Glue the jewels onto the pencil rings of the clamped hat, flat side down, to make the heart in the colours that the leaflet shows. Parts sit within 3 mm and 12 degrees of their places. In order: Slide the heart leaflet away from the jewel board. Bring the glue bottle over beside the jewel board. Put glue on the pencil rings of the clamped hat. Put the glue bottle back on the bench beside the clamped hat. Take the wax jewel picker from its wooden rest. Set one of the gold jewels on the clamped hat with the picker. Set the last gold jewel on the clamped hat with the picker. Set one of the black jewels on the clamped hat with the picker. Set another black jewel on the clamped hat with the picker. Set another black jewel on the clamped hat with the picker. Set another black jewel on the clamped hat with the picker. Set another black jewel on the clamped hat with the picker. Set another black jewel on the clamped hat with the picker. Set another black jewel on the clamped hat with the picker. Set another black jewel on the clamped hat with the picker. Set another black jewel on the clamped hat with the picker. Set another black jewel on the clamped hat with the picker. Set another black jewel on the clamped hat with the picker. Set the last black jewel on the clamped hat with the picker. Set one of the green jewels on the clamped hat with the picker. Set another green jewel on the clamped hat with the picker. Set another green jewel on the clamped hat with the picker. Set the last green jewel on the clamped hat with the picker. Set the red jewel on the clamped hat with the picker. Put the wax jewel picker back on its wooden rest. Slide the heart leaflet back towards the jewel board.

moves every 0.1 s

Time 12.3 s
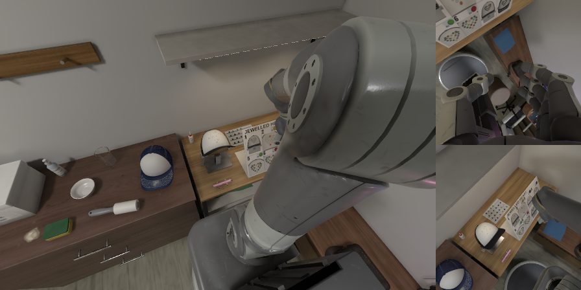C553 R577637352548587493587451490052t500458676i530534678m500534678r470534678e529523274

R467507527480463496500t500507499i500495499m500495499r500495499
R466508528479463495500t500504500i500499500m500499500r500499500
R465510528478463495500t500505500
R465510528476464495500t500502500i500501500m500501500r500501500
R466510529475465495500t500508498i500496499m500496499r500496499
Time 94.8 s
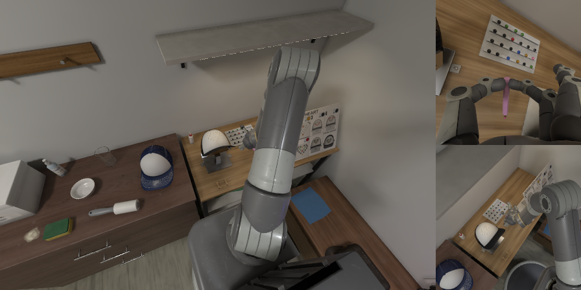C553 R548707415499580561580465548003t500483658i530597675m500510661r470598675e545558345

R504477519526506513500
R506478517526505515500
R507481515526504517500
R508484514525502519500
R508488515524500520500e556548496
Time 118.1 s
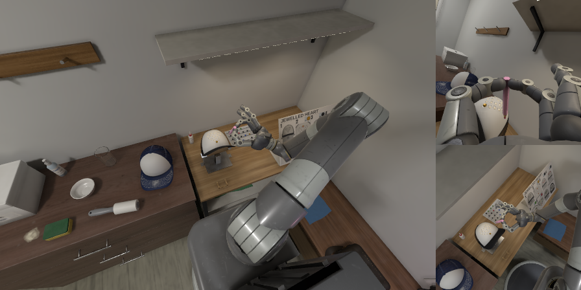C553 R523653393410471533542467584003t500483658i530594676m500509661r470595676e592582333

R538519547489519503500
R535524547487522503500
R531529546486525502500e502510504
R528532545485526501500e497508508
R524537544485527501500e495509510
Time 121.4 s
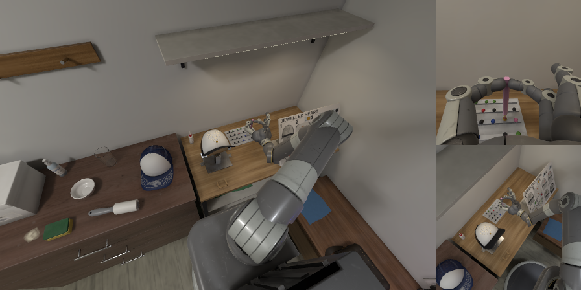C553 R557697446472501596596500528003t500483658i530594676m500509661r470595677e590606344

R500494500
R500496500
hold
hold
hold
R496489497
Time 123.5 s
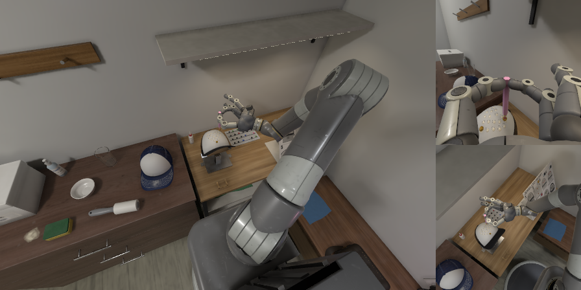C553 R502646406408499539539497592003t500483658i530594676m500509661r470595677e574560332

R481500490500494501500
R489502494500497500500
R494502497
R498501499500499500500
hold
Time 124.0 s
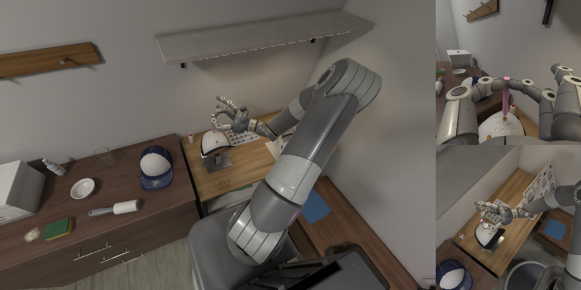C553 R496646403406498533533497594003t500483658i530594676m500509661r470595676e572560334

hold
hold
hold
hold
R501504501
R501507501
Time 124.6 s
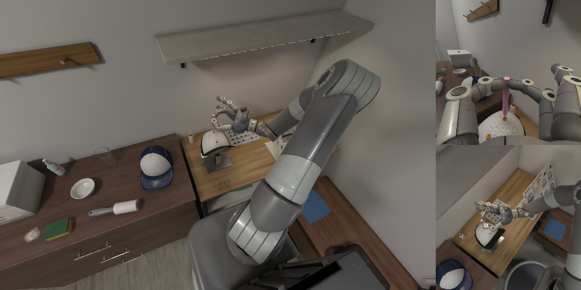C553 R496647403406498533533497594003t500483658i530594676m500509661r470595676e572561335

R501507500
R500505500
hold
R500501500
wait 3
R500497500
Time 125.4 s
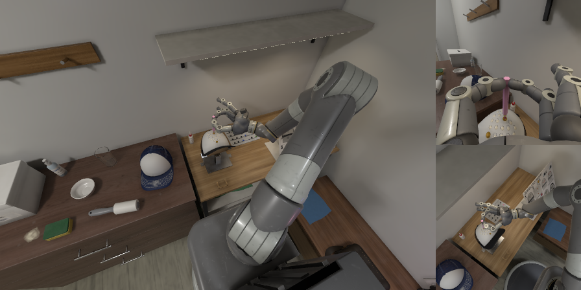C553 R496649403406498533533497594003t500483658i530594676m500509661r470595677e573563336

R501495501
R506495505501502500500
R514498511502504500500
R528507520502507500500
R538519528502510500500
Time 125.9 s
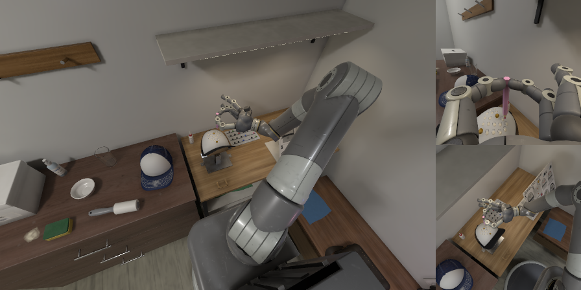C553 R503648408408498538538495592003t500483658i530594676m500509661r470595677e575564335

R541531528502513500500
R539540524502516499500
R534547518500519500500
R529553514499520501500e517539510
R523557512497518501500
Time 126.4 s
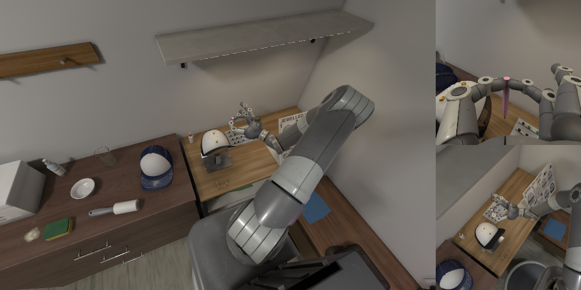C553 R523671421423497564564494577003t500483658i530594676m500509661r470595677e586582340

R516556512495514501500
R512548511495510501500
R508537510496507500500
R504525507
R502515504
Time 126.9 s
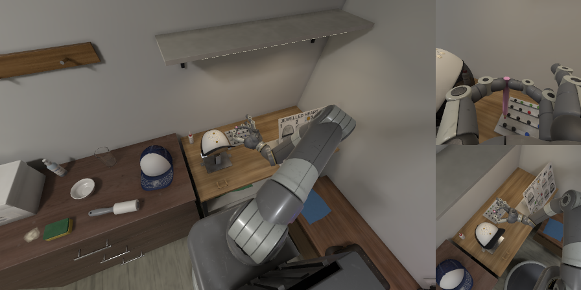C553 R529694427434500575575499566003t500483658i530594676m500509661r470595676e589602344

R501507501499501500500
hold
hold
hold
hold
hold
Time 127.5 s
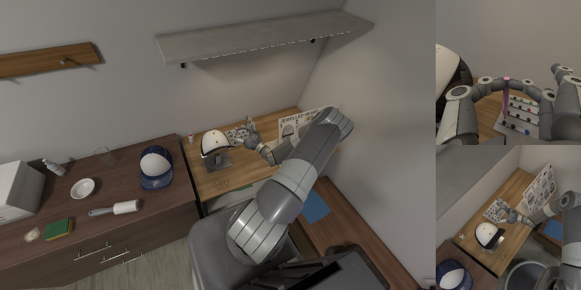C553 R530696427435501576576500565003t500483658i530594676m500509661r470595677e589603344

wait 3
R500502499
R500504499
R500505499
R499506499
R499507500
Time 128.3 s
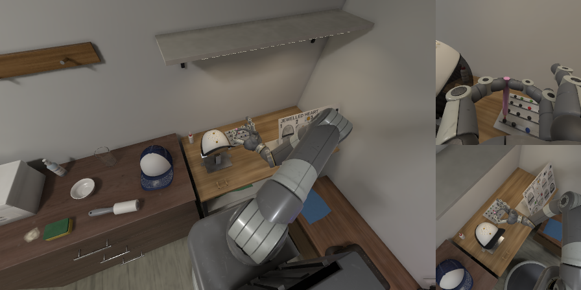C553 R530698427435501576576500565003t500483658i530594676m500509661r470595677e589605345

R500506500
R500504500
R500501500
R500497500
R500494500
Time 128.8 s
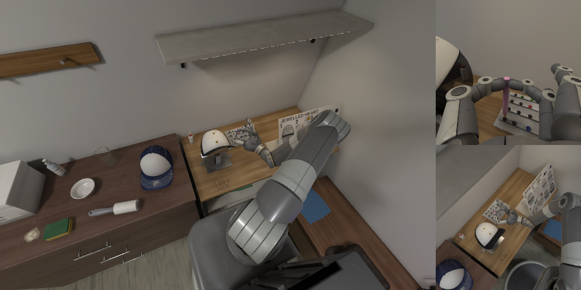C553 R530700427435501576576500565003t500483658i530594676m500509661r470595677e589606345

R500492500
R500492500
R500494500
R500496500
hold
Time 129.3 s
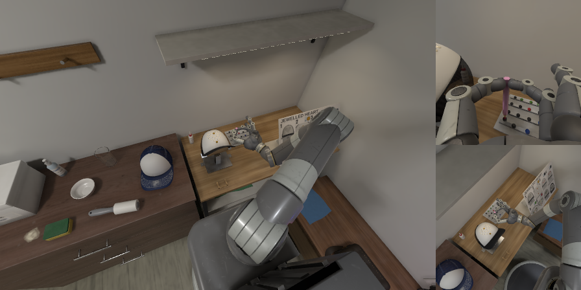C553 R530696427435501576576500565003t500483658i530594676m500509661r470595676e589603344

hold
hold
R499488496
R498474492500499500500
R498458484501496501500e499463488
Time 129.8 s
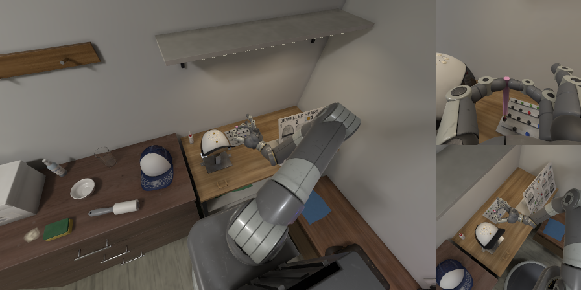C553 R529688424434500575575500566003t500483658i530594676m500509661r470595676e590597342

R497448476503492503500e500459483
R498446469506488505500e505467479
R497449463510483507500
R494456460514480509500
R488462457516478509500
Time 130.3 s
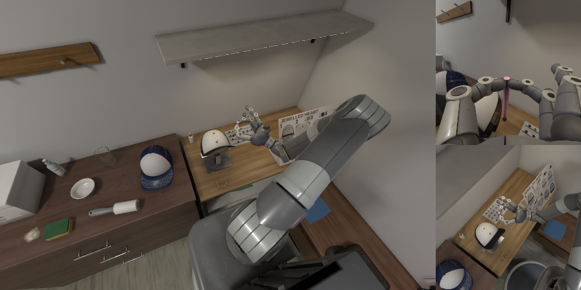C553 R526661405417482553555494583003t500483658i530594676m500509661r470595676e593582332

R480469455517479508500
R472475456517481507500
R472485466513486506500
R476493477509490504500
R483499487506494502500
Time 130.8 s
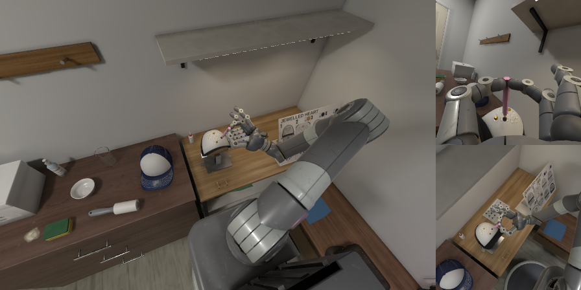C553 R513651386410465524533478592003t500483658i530594676m500509661r470595677e595586332

R489502494503497501500
R494502498
R498501499
hold
hold
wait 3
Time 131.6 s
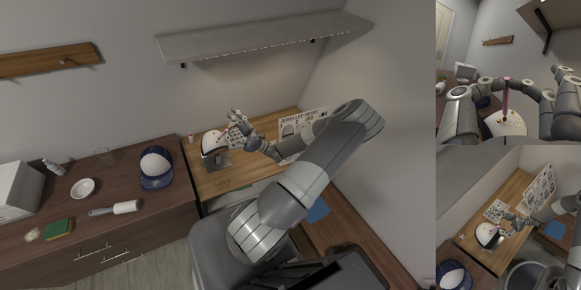C553 R511652385409464522532477592003t500483658i530594676m500509661r470595676e594587334

R499504502
R499507504
R499507503499499501500
R498505502
R499502501500500500500
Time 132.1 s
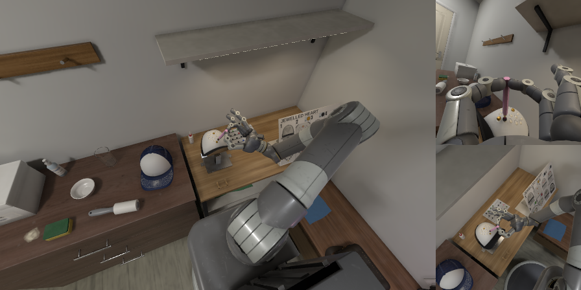C553 R510655386410463522531478592003t500483658i530594676m500509661r470595677e594591335

hold
hold
R501498499
R502495499500501500500
R507494503499503499500
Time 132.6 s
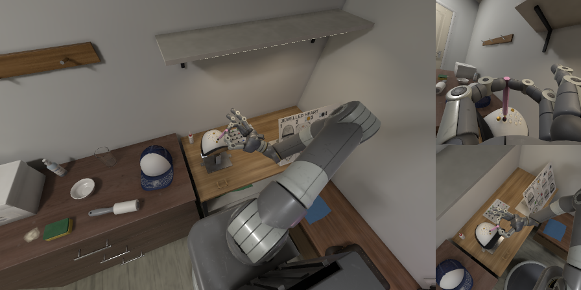C553 R511654386410464523532477592003t500483658i530594676m500509661r470595676e594589335

R513496511497506499500
R522504524495512499500
R528512535493517498500
R528519537491522497500e502499497
R523523535489525497500
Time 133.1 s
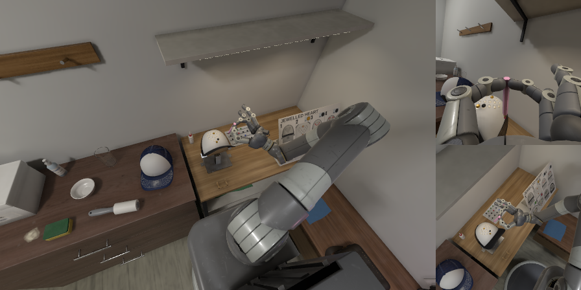C553 R523658401418470548554485583003t500483658i530594676m500509661r470595677e596588331

R517526531489526496500
R513529528489526496500
R510533525489526497500
R508536524489526497500
R509541525489525497500e497522513
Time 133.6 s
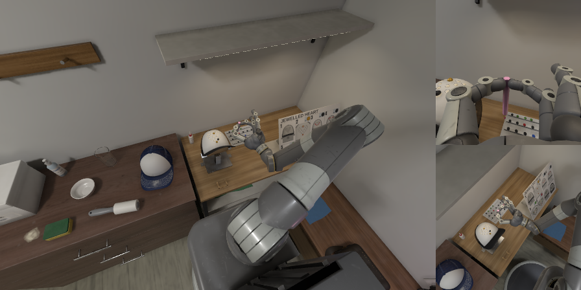C553 R531674417449487585586495551003t500483658i530594676m500509661r470595677e596592333

R509546525489522499500e496529516
R507541522491516500500
R507533518493510500500
R504523511496505501500
R502515506498503501500
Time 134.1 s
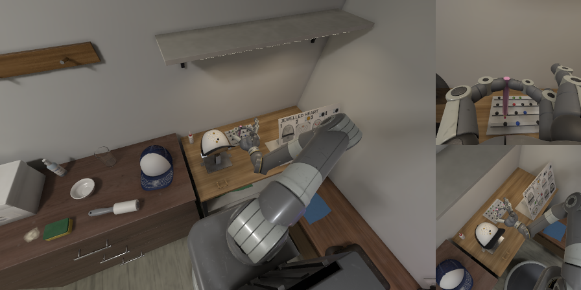C553 R536694428471500596596500529003t500483658i530594676m500509661r470595677e595606340

R501507503
hold
hold
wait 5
Rm500486491
hold
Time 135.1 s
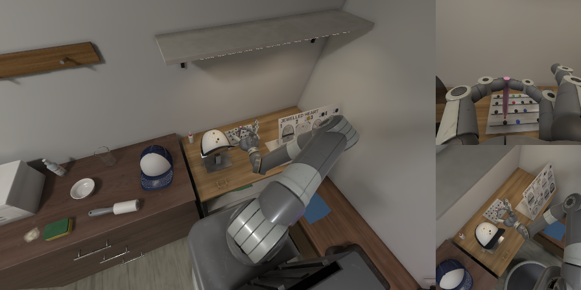C553 R536696429473501596596500527003t500483658i530594676m500509661r470595677e595608340

hold
R501503499
R501505499
R501505499
R500506500
R500507500
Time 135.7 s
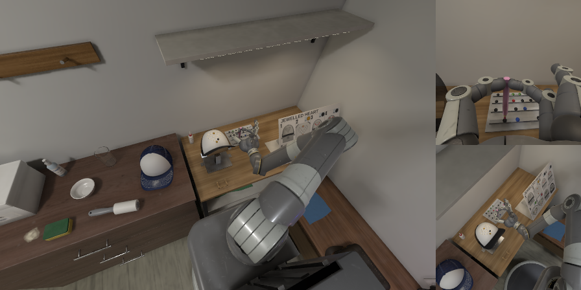C553 R536698429473501596596500527003t500483658i530594676m500509661r470595677e595610340

R500506500
R500503500
hold
R500498500
R500494500
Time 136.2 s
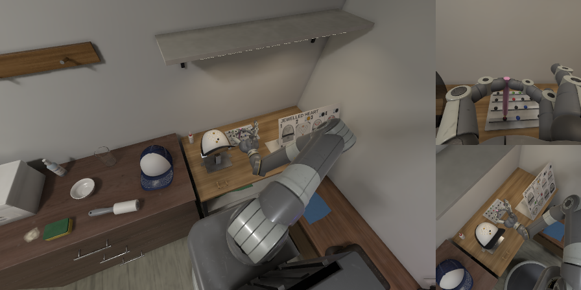C553 R536699429473501596596500527003t500483658i530594676m500509661r470595677e595611340

R500492500
R500492500
R500494500
R500496500
hold
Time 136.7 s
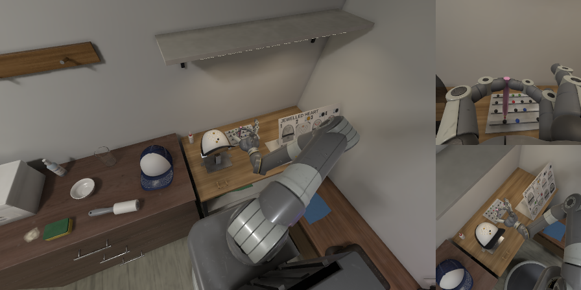C553 R536696429473501596596500527003t500483658i530594676m500509661r470595677e595608340

hold
hold
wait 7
R500504500
R500508499
R500509499
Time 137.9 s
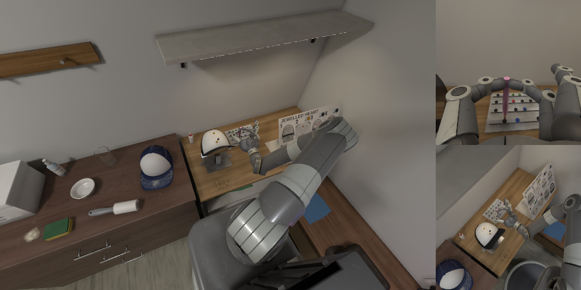C553 R536697429473501596596500527003t500483658i530594676m500509661r470595677e595610340

R500508500
hold
hold
R500497500
R500494500
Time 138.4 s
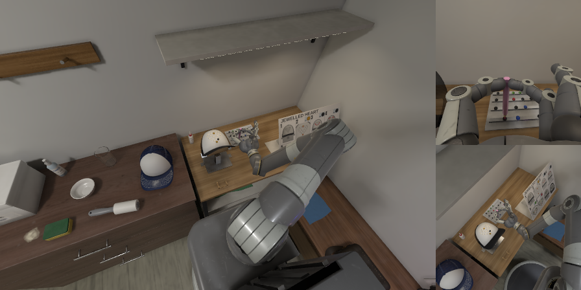C553 R536699429473501596596500527003t500483658i530594676m500509661r470595677e595611340

R500492500e498490501
R500492500
R500494500
R500497500
R500498500
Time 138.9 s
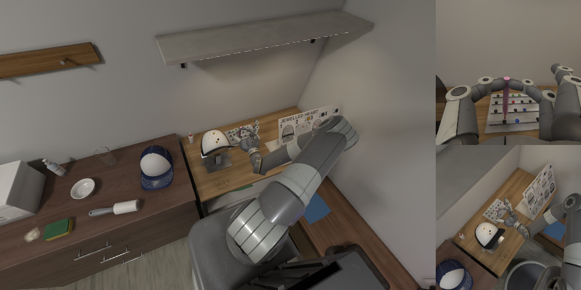C553 R536696429473501596596500527003t500483658i530594676m500509661r470595677e595608340

hold
hold
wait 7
R499504500
R499509500
R500510499
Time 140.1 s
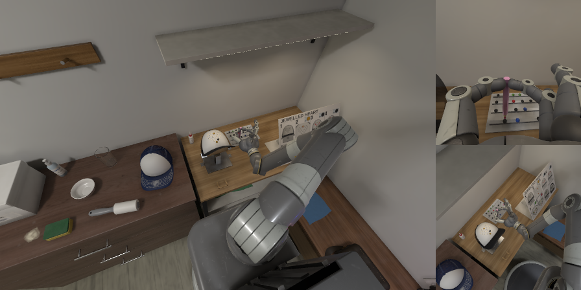C553 R536698429473501596596500527003t500483658i530594676m500509661r470595677e595610340

R500508499
hold
R500501500
hold
R500500500
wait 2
R500498501
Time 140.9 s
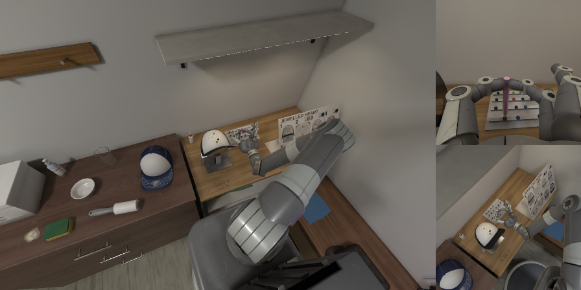C553 R536700428473501596596500527003t500483658i530594676m500509661r470595677e595612341

R500496501
hold
hold
R500501500
R500503500
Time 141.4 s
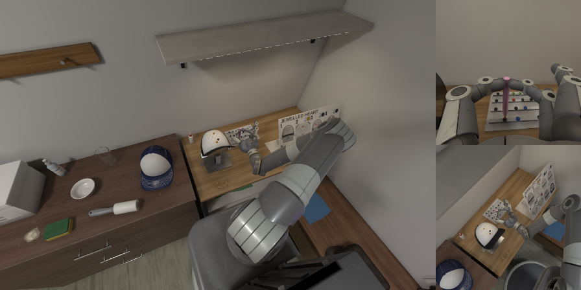C553 R536699429473501596596500527003t500483658i530594676m500509661r470595677e595611341

R500503500
hold
hold
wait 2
R500497500
R500494500
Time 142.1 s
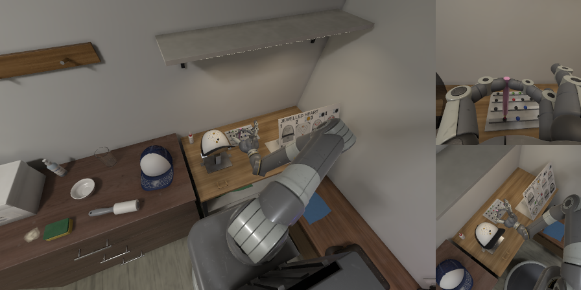C553 R536699429473501596596500527003t500483658i530594676m500509661r470595677e595611341

R500492500
R500492500
R500493500
R500496500
hold
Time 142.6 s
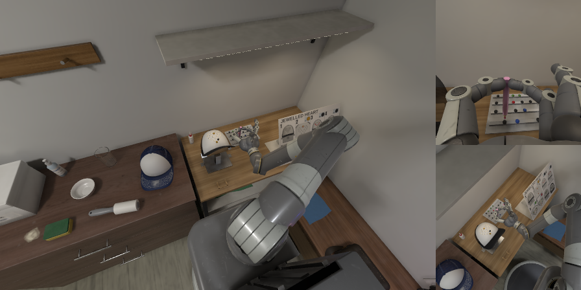C553 R536696429473501596596500527003t500483658i530594676m500509661r470595677e595608340

hold
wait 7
R500504499
R500509499
R500510500
R500507500
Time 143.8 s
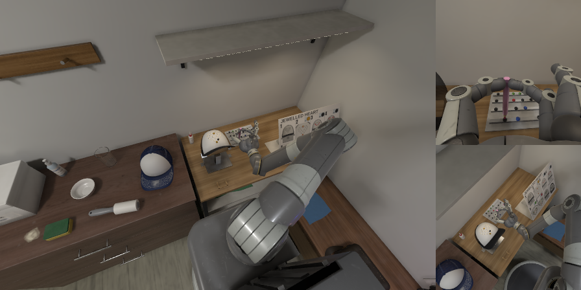C553 R536699429473501596596500527003t500483658i530594676m500509661r470595677e595611340

R500504500
hold
hold
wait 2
R500497500
R500493500
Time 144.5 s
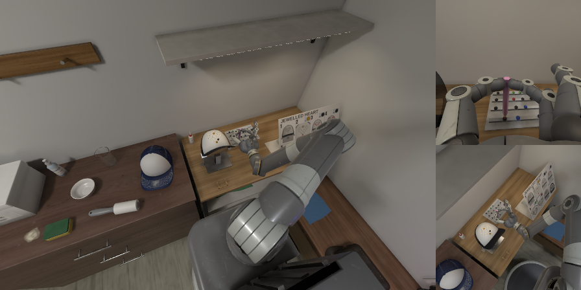C553 R536700429473501596596500527003t500483658i530594676m500509661r470595677e595612340

R500492500
R500492500
R500494500
R500496500
hold
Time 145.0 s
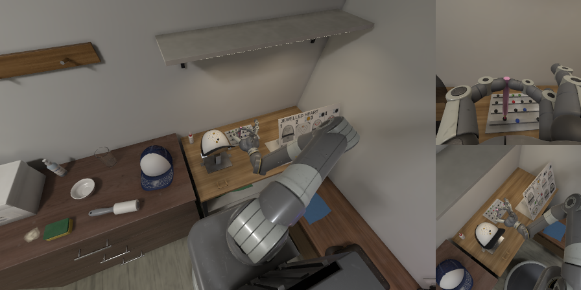C553 R536696429473501596596500527003t500483658i530594676m500509661r470595677e595609340

R500499500
hold
hold
R498488497499500499500e498485499
R495475494499499498500e497471496
R490459489498496496500e506459481
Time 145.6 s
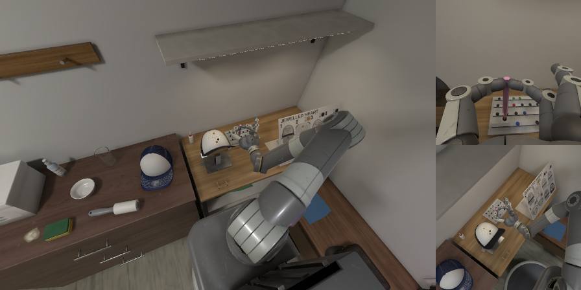C553 R535689427471503596596499529003t500483658i530594676m500509661r470595677e595602339

R485449484496493495500e514452464
R481445479496488494500e514448455
R477447475498482493500e511451452
R477453472502477494500e502455461
R478462469505474495500e491460475
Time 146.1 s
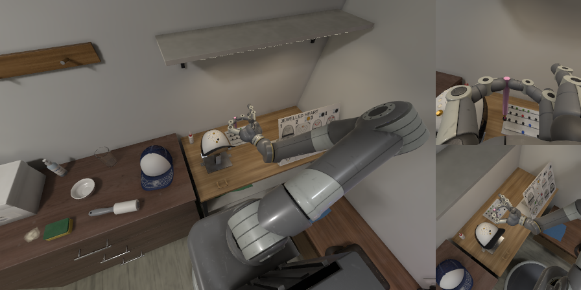C553 R523661414446509584583489555003t500483658i530594676m500509661r470595677e600576318

R478470467509473497500e492475485
R478476465511473499500
R479482463513473500500
R476487461515473501500
R470492459516474501500
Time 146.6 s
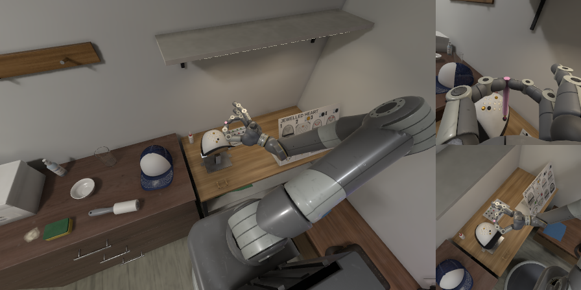C553 R509650392413495549548471582003t500483658i530594676m500509661r470595677e598569313

R466497459515477501500
R471501468511483501500
R478504479508489501500
R485506490
R491506496501498500500
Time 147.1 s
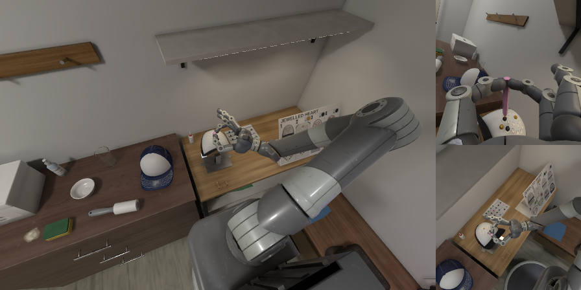C553 R497651380405488529531458585003t500483658i530594676m500509661r470595677e598575320

R495504498
hold
R500500500
hold
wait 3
R500504503
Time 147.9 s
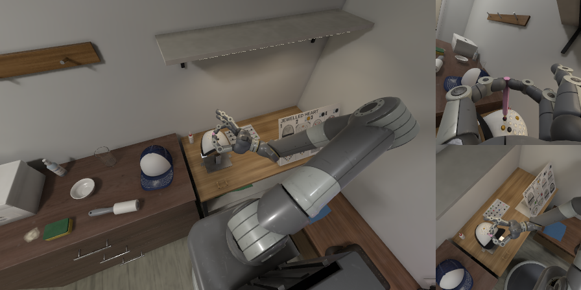C553 R496652379405488528530458586003t500483658i530594676m500509661r470595677e597576321

R501508505
R501508504500499501500
R500505502
R500502501
hold
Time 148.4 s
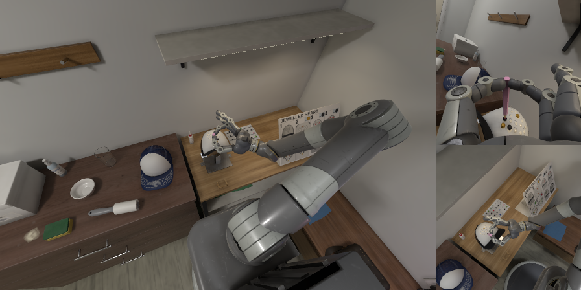C553 R496654381404487527530458586003t500483658i530594676m500509661r470595677e598580324

hold
hold
R500498499
R501495499
R506491501499501499500
R514490507497503499500
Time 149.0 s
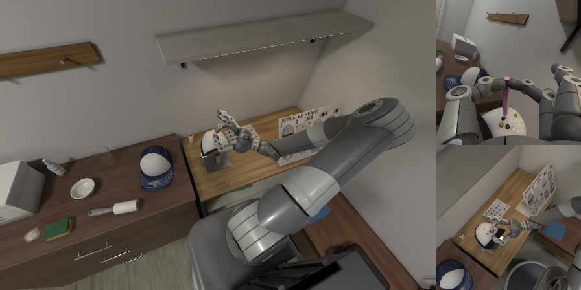C553 R498652381405489528530459586003t500483658i530594676m500509661r470595677e598577322

R527494522492506499500
R536500537487510499500
R536508547484514498500
R531515550482517497500
R525523551482519498500
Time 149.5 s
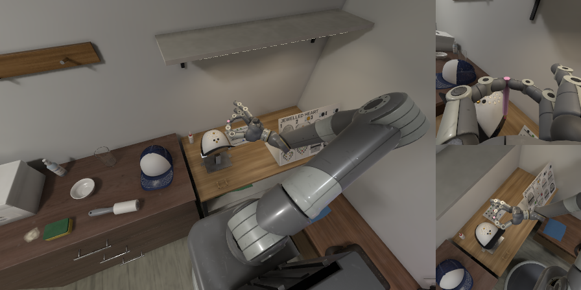C553 R516656404414503551550481585003t500483658i530594676m500509661r470595677e596571319

R521531550484521499500e499509511
R516539546487522501500e505523515
R513544542492521502500e507535520
R510548536497517504500e507549525
R509550530501514506500e508562524
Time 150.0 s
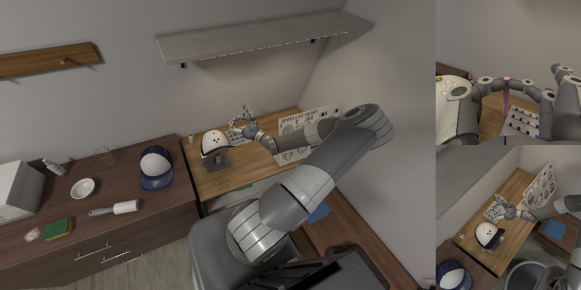C553 R524679428435509576576498565003t500483658i530594676m500509661r470595677e598587329

R507547523503510506500
R505542516504506504500
R503532509503504503500
R501522504
R500511501
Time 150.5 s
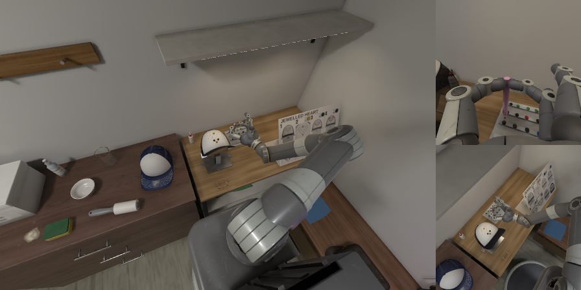C553 R527696435441501581581500559003t500483658i530594676m500509661r470595677e600613335

R499504500
hold
hold
hold
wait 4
R500504499
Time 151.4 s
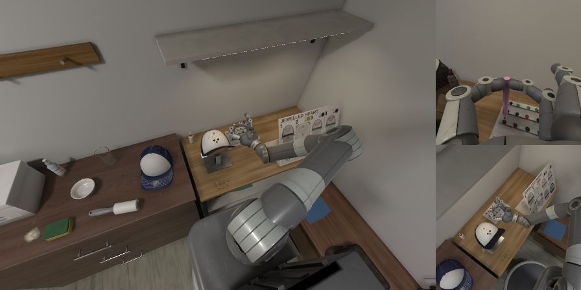C553 R527697435441501581581500559003t500483658i530594676m500509661r470595677e600614335

R499508499
R499509500
R499508500
R500504500
hold
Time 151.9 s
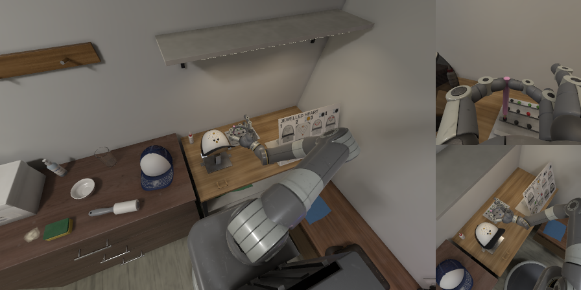C553 R526700435441501581581500559003t500483658i530594676m500509661r470595677e600617336

R501498500
R500495500
R500492500
R500492500
R500494500
